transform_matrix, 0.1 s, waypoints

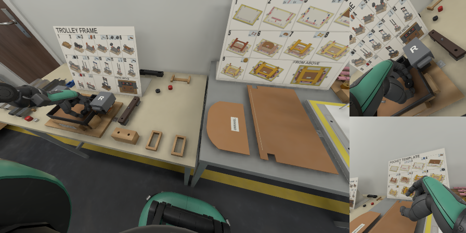R 471 -324 988, 26 84 -48, 90 -2 44, 17, tips 15 24 124, 15 69 126, 7 43 74, -10 40 66, -21 39 60. L 390 498 825, -1 -1 -100, -100 2 1, 23, tips 16 -29 124, 24 -66 124, 6 -68 124, -9 -40 63, -21 -39 57. Base. Head 14 40. Camera 183 21 1188, 57 19 -80, 24 -97 -6
right matrix: -0.363 0.895 0.258 0.471 0.542 -0.022 0.840 -0.324 0.758 0.445 -0.478 0.988; gripper: 0.017; thumb: 0.015 0.024 0.124; index: 0.015 0.069 0.126; middle: 0.007 0.043 0.074; ring: -0.010 0.040 0.066; little: -0.021 0.039 0.060
left matrix: -0.021 -1.000 -0.014 0.390 -1.000 0.021 -0.007 0.498 0.007 0.014 -1.000 0.825; gripper: 0.023; thumb: 0.016 -0.029 0.124; index: 0.024 -0.066 0.124; middle: 0.006 -0.068 0.124; ring: -0.009 -0.040 0.063; little: -0.021 -0.039 0.057
base: 0.000 0.000 0.000
head: 0.249 0.692

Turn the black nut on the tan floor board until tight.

right matrix: -0.360 0.898 0.252 0.472 0.536 -0.021 0.844 -0.324 0.763 0.439 -0.474 0.987; index: 0.015 0.068 0.125; middle: 0.006 0.043 0.074; little: -0.021 0.039 0.059
left matrix: 0.466 -0.885 -0.013 0.390 -0.885 -0.466 -0.005 0.496 -0.002 0.014 -1.000 0.825; thumb: 0.017 -0.030 0.123; index: 0.024 -0.066 0.125
head: 0.258 0.693
